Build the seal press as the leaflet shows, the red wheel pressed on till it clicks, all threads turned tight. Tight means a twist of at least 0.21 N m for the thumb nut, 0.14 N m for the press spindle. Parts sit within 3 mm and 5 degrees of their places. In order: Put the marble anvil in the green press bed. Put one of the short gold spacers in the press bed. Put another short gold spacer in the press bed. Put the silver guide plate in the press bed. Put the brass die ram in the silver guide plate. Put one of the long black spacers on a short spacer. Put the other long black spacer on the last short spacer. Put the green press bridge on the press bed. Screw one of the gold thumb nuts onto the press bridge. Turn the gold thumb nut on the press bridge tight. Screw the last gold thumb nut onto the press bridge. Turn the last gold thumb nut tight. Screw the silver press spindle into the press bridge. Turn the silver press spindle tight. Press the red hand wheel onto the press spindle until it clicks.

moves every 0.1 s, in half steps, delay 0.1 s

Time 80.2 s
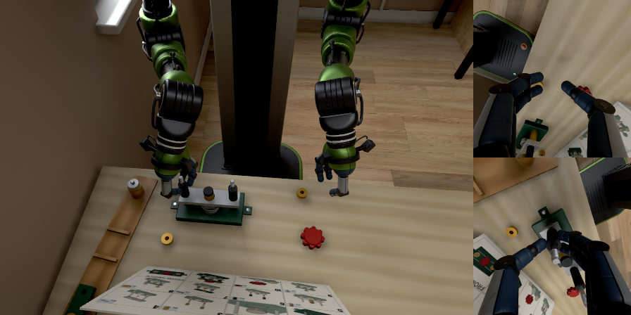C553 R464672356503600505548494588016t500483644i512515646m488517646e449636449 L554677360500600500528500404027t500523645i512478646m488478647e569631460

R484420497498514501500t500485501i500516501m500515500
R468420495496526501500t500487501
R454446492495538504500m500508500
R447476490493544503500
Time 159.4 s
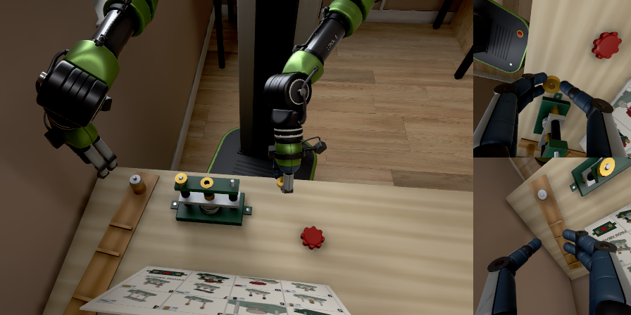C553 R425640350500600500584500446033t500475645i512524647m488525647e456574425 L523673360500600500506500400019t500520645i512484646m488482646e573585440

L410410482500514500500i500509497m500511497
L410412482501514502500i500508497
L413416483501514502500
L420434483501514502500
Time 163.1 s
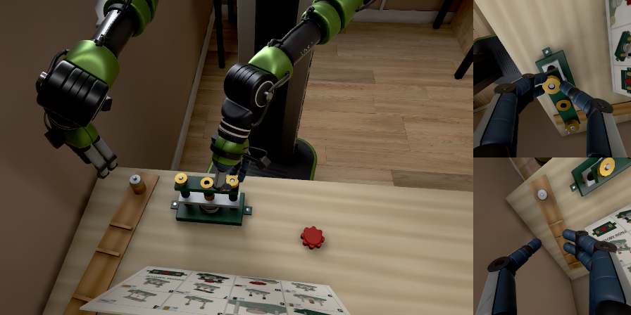C553 R426640350500600500584500446033t500475645i512524647m488525647e456574425 L495662353500600500444500417019t500519645i512484646m488482646e562585429

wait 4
L498500501500496500500t500491497m500510496
L498500501500490500500t500496499i500503499m500504499
L500498500500470500500t500501500i500499500m500499500
L501498502498444501500t500502500i500498500m500498500
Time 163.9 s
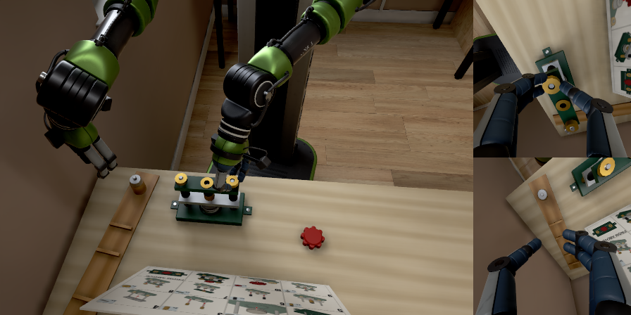C553 R425640350500600500584500446033t500475645i512524647m488525647e456574425 L495662353500600500447500415019t500520645i512484646m488482646e562584429

L501496502500414500500t500503500i500497500m500497500
L501496502500392500500t500504500i500496500m500497500
L500494500500376500500m500497500
L502494499497364499500
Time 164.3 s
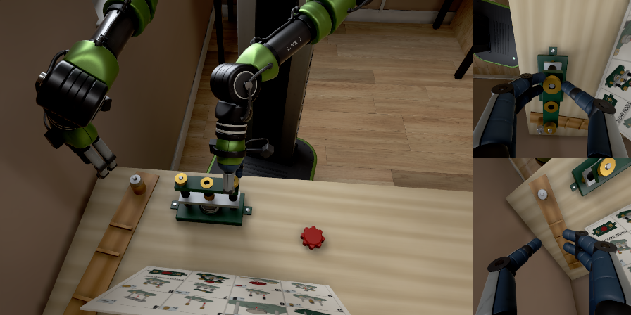C553 R425640350500600500584500446033t500475645i512524647m488525647e456574425 L495662354500600501494501400027t500524645i512481646m488478647e559584427

L502494499497358499500i500496500m500498500
L501496502499354498500m500498500
L501498502499354498500
L502498503501354497500
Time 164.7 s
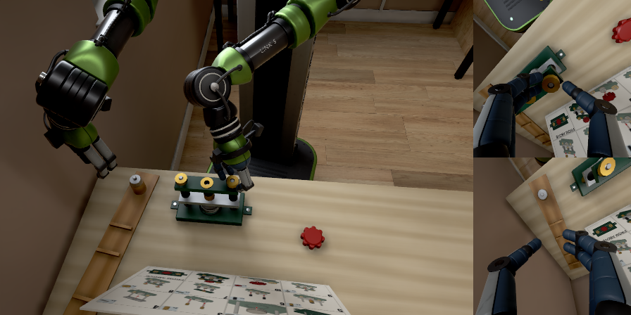C553 R425640350500600500584500446033t500475645i512524647m488525647e456574425 L495662353499600500570500429031t500525645i512477646m488476647e549582420

L502498503502354499500
L502496503502354499500t500501501
L503498505502356499500
L502498503502356499500
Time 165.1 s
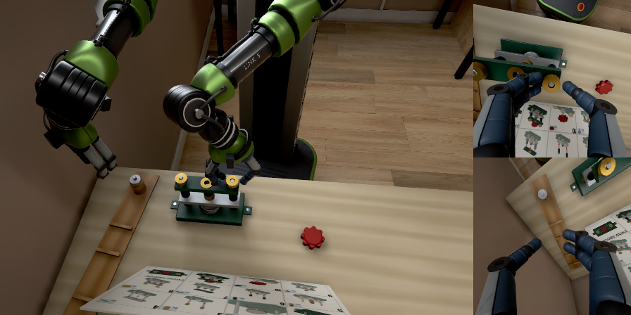C553 R425640350500600500584500446033t500475645i512524647m488525647e456574425 L495662354500600499600500507032t500525645i512476646m488476647e538576409

L502498503503356501500
L502496503501354502500
L502498503501354502500
L501498502500354500500
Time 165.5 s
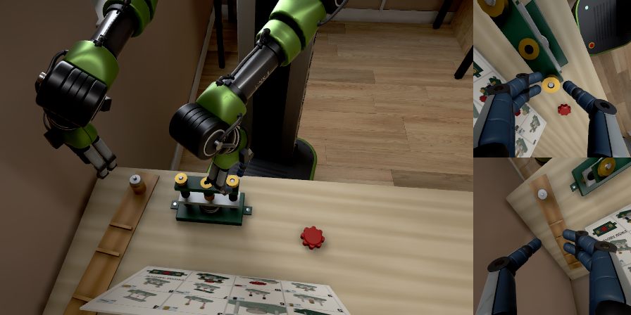C553 R425640350500600500584500446033t500475645i512524647m488525647e456574425 L495662354500600500560500580033t500526646i512476646m488476647e537572401

L499498503502356499500
L499498503503356501500
L499498503501356502500
L501498502501354502500
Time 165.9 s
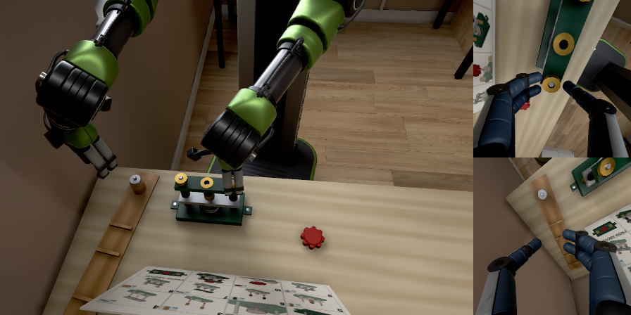C553 R425640350500600500584500446033t500475645i512524647m488525647e456574425 L495662354501600500478500598033t500526646i512476646m488476647e544575402

L501498502498354501500
L501498502498354501500
L499498503498356501500
L501498502498356501500
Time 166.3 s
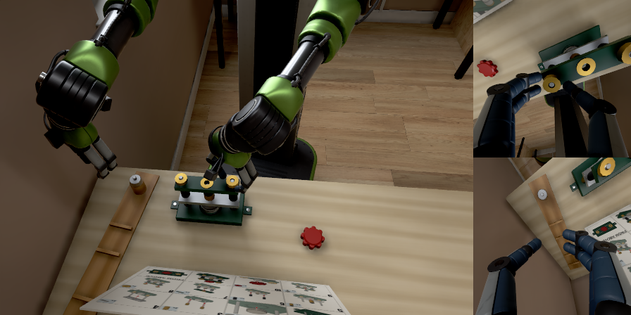C553 R425640350500600500584500446033t500475645i512524647m488525647e456574425 L495662354501600500411501546033t500526646i512476646m488476647e554581414

L500500500498362501500
L500500500498370501500
L500500500497388502500
L500500500497406502500
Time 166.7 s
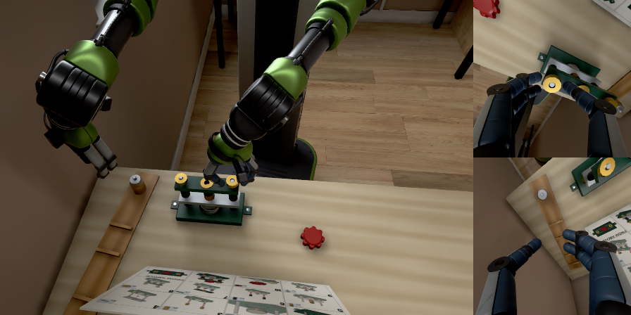C553 R425640350500600500584500446033t500475645i512524647m488525647e456574425 L495662354501600501405501468033t500526646i512476646m488476647e561584425

L498502501497436502500
L498500501498466501500
hold
hold
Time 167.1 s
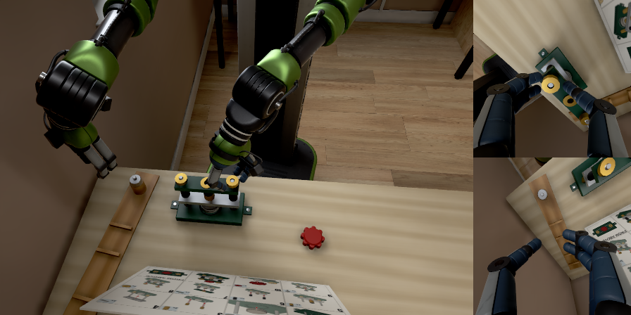C553 R425640350500600500584500446033t500475645i512524647m488525647e456574425 L494662353499600500423499436033t500526646i512476646m488476647e563585429

hold
L501498502500500500500
hold
Lt500494500i500504501m500505500
L502500503500502500500
L502500503500504500500t500494499i500504500m500505500
L502500503500506500500t500494500i500506500m500505500
